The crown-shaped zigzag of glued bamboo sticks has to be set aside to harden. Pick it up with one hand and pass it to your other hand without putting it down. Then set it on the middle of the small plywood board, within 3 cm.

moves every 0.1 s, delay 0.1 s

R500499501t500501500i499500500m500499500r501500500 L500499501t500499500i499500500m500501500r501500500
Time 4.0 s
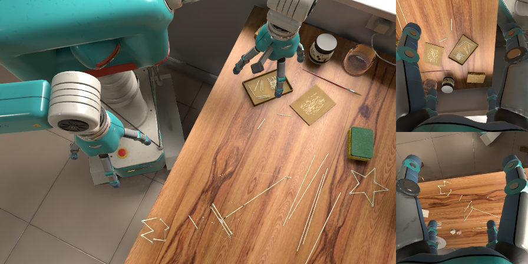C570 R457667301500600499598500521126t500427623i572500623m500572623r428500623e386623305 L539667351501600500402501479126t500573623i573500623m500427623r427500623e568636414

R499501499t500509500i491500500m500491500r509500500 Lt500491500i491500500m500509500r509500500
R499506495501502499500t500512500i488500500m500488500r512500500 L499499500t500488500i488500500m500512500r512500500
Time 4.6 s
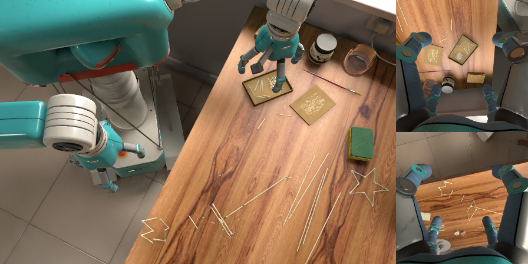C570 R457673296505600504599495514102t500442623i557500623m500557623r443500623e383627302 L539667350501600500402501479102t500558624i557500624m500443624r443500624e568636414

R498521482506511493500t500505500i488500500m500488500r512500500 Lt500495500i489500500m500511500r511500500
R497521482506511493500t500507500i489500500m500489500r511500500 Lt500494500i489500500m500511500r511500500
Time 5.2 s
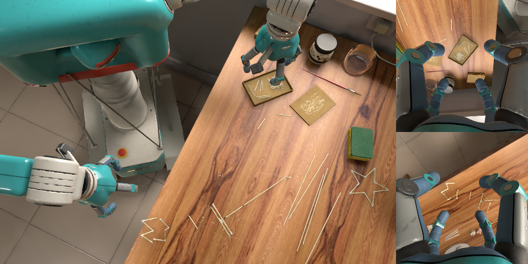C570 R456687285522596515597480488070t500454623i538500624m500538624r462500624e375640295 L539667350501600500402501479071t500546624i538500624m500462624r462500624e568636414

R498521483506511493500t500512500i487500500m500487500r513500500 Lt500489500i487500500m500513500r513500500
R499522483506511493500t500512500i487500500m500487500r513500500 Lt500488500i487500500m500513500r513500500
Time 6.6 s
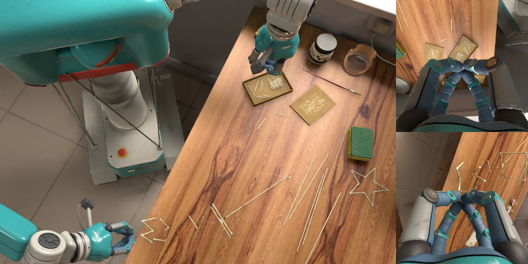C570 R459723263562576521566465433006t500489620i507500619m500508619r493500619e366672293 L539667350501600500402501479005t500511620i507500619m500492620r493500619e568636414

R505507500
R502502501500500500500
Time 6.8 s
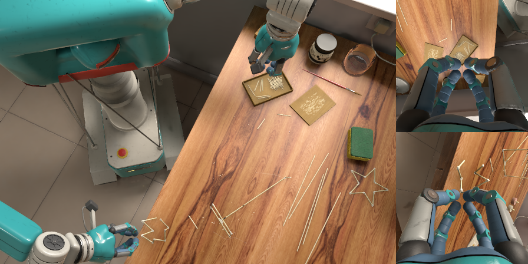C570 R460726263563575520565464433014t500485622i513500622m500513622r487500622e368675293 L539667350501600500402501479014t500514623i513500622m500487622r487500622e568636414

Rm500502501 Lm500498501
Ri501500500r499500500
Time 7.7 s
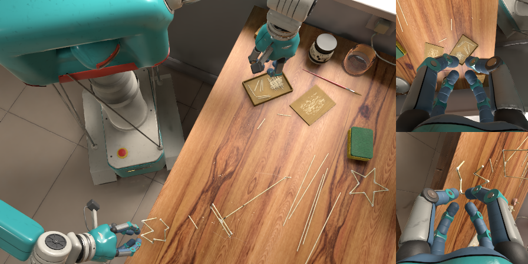C570 R461726263563575520565464433018t500484623i515500623m500515623r484500623e368675293 L539667351501600500402501479017t500515623i515500623m500484623r485500623e568636414

hold
R502502503
R504507504
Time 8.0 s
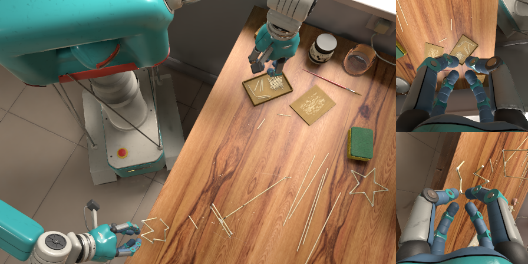C570 R461726263563575520565464433018t500484623i515500623m500515623r484500623e368675293 L539666351501600500402501479017t500515623i515500623m500484623r485500623e568636414

R507510505500500499500
R508511504
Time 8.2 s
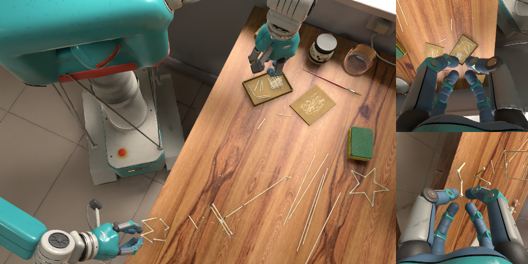C570 R462728264563575520565464433018t500484623i515500623m500515623r484500623e369676294 L539667351501600500402501479017t500515623i515500623m500484623r485500623e568636414

R508509504499499499500
R507507503t500504500i496500500m500496500r504500500
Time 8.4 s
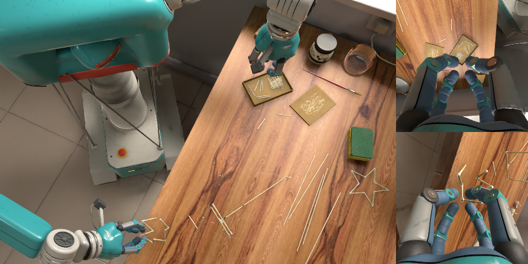C570 R464730265564574520564463433018t500484623i515500623m500515623r484500623e371678294 L539667350501600500402501479017t500515623i515500623m500484623r485500623e568636414

R505505502t500505500i495500500m500495500r505500500
R504504502t500505500i495500500m500495500r505500500
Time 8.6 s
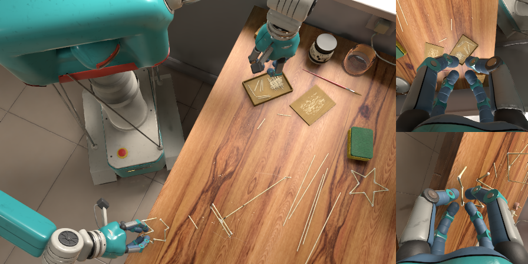C570 R465732265564574520565463434015t500486623i514500623m500514623r486500623e372679295 L539667351501600500402501479017t500515623i515500623m500484623r485500623e568636414

Rt500505500i495500500m500494500r506500500
Rt500505500i495500500m500494500r506500500
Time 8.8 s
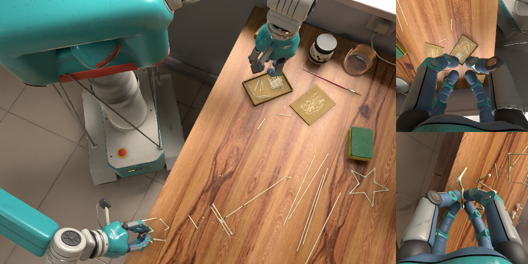C570 R466733265564574520565463434009t500489623i511500623m500511623r489500623e373680295 L539667351501600500402501479017t500515623i515500623m500484623r485500623e568636414

R500498501t500505500i495500500m500494500r506500500
Rt500505500i494500500m500494500r506500500
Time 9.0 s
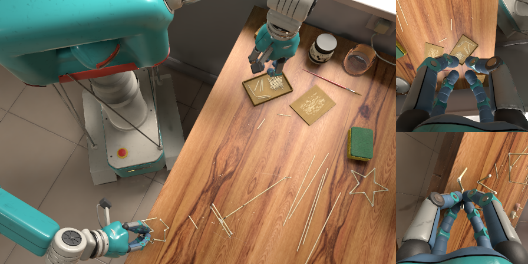C570 R466733265564574520565463434003t500492623i509500624m500509624r491500624e373680295 L539667351501600500402501479017t500515623i515500623m500484623r485500623e568636414

Rt500502499i496500498m500496498r504500498
Rt500506496i491500495m500490494r511500494
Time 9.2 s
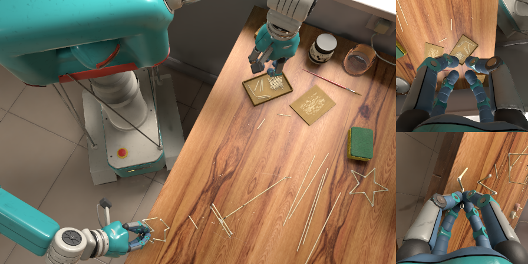C570 R466733266564574520565463434001t500493624i507500624m500507625r493500625e373680295 L539667351501600500402501479017t500515623i515500623m500484623r485500623e568636414

Rt500507495i489500493m500487492r512500492
Rt500507496m500488493
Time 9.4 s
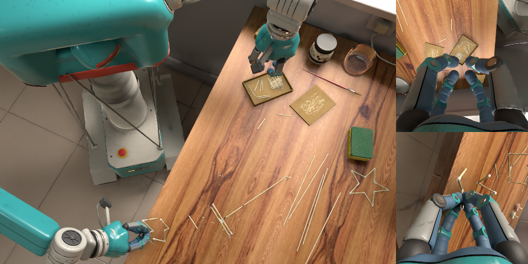C570 R466733266564574520565463434000t500494623i506500623m500506624r494500624e373680295 L539667351501600500402501479017t500515623i515500623m500484623r485500623e568636414

Rm500489494r510500494
Rr510500495
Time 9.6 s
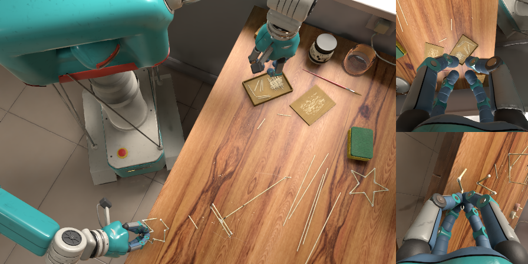C570 R466733266564574520565463434000t500494623i506500623m500506624r494500623e373680295 L539667351501600500402501479017t500515623i515500623m500484623r485500623e568636414

R500498501i491500495 L499499500
R501493501 L496498494498498500500
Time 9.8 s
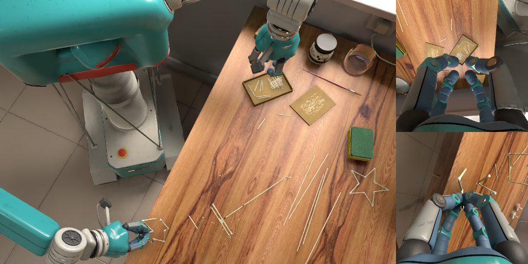C570 R466733266564574520565463434000t500494623i506500623m500506624r494500624e373680295 L539667351501600500402501479017t500515623i515500623m500484623r485500623e568636414

R502486502500501500500 L492496487495495501500
R505477505500502500500 L488494481492491502500
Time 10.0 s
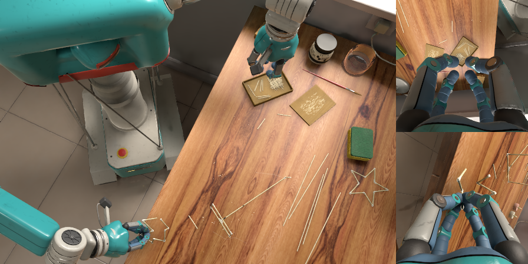C570 R467731266564574520565463433000t500494623i506500623m500506624r494500624e373679295 L538666348500600498403500477017t500515623i515500623m500484623r485500623e568636413

R510470509501504500500 L486494477490488503500
R516464514501508500500e499473495 L486494475489486503500
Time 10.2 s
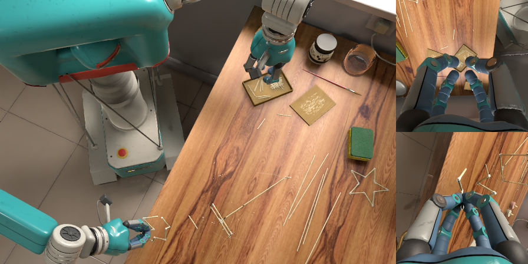C570 R469724267564574519563463431000t500494623i506500623m500506624r494500624e372675294 L534665342499599490405495468017t500515623i515500623m500484623r485500623e567634410

R520461518501511501500e500468496 L486495475488486503500
R523458521501513500500e505467497 L486495476488486503500
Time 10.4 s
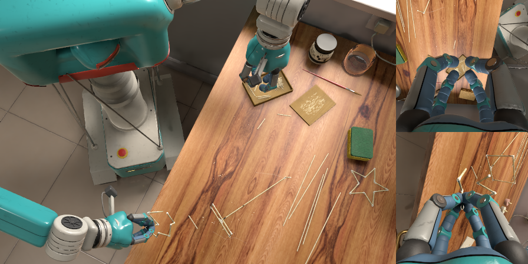C570 R472719270565574515558463428000t500494623i506500623m500506624r494500624e372672293 L532664338498599483408492461017t500515623i515500623m500484623r485500623e567633409

R526459523502514500500e509466500 L486495475488486503500
R527460523502514500500e513462503 L486495474488486503500
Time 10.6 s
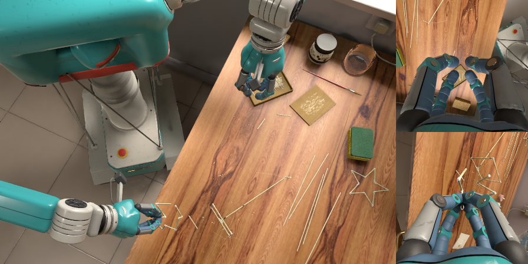C570 R477710274566574509551464422000t500494623i506500623m500506624r494500624e373665293 L529664332498597475413486452017t500515623i515500623m500484623r485500623e566631408

R527461524502514500500 L486496475488487503500
R528461525502514500500 L486497475488487503500
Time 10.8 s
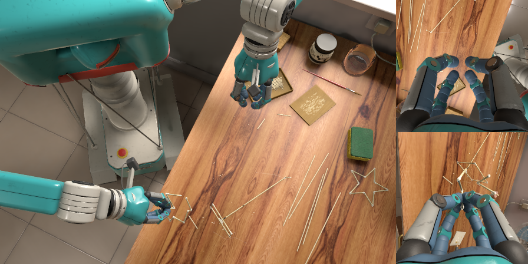C570 R483702279567574503543465417000t500494623i506500623m500506624r494500624e376656293 L526663326499594466419479445017t500515623i515500623m500484623r485500623e565629405

R528463526502514500500 L486498474488486503500
R528464525501514500500 L487499474489486503500
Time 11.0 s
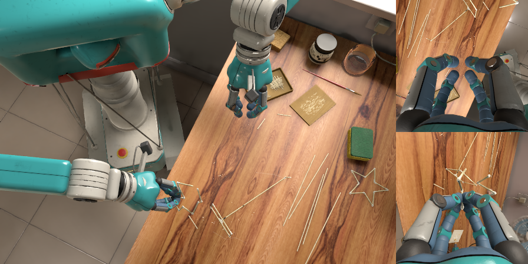C570 R489694284567574497534466412000t500494623i506500623m500506624r494500624e380648295 L523662320501591458425473440017t500515623i515500623m500484623r485500623e564628403

R528465525501513500500 L487500474489486503500
R525468522501512500500 L488503473488487503500
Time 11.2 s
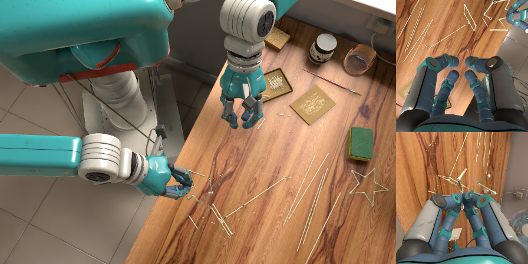C570 R495686289567574491525467409000t500494623i506500623m500506624r494500624e386641298 L520662314504587451432466435017t500515623i515500623m500484623r485500623e563626400

R520473518502510499500 L489505474489488503500
R515480513501507499500 L492507478493492502500
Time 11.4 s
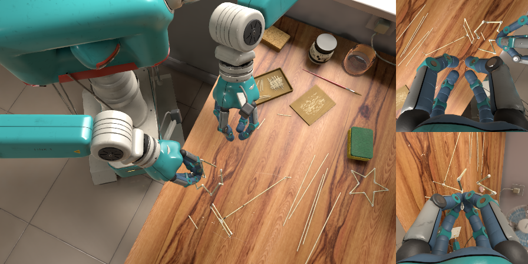C570 R500680293566574486517467407000t500494623i506500623m500506624r494500624e392635302 L518664308507583444439459432017t500515623i515500623m500484623r485500623e561623396

R510486510 L496508484e496499486
R506492506500501500500 L499505492e499502492
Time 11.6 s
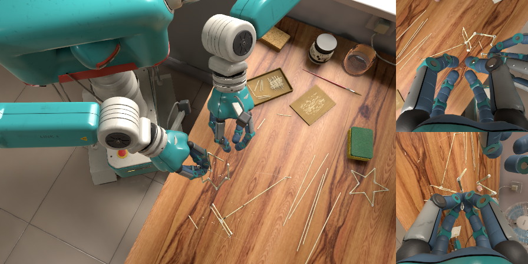C570 R503677296566574484513468406000t500494623i506500623m500506624r494500624e395631305 L516665303508581441443455431017t500515623i515500623m500484623r485500623e559622392

hold
hold
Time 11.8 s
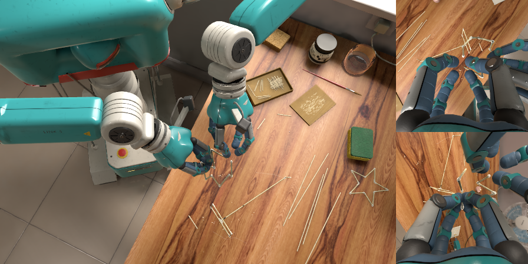C570 R504675296565574484513468406000t500494623i506500623m500506624r494500624e397631306 L516667302508581441443455431017t500515623i515500623m500484623r485500623e559622390

hold
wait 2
R499500500
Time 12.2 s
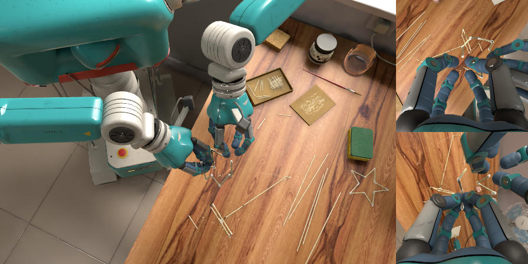C570 R504675296565574484513468406000t500494623i506500623m500506624r494500624e397631306 L516666302508580441443455431017t500515623i515500623m500484623r485500623e559622390

hold
hold
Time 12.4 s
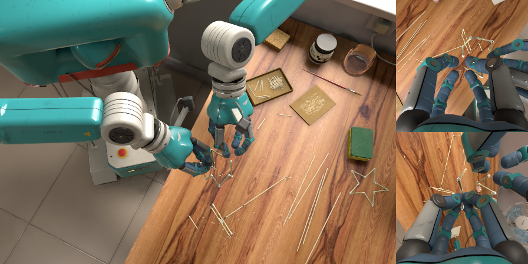C570 R504676296565574484513468406000t500494623i506500623m500506624r494500624e397631306 L516666302508580441443455431017t500515623i515500623m500484623r485500623e559622390

hold
L499501497501500500500
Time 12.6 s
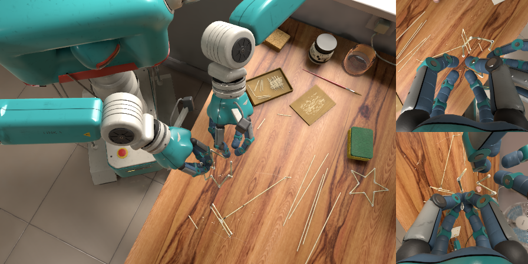C570 R504676296565574484513468406000t500494623i506500623m500506624r494500624e397631306 L516666302508580441443455431017t500515623i515500623m500484623r485500623e559622390

L499504492
L499508489502501499500
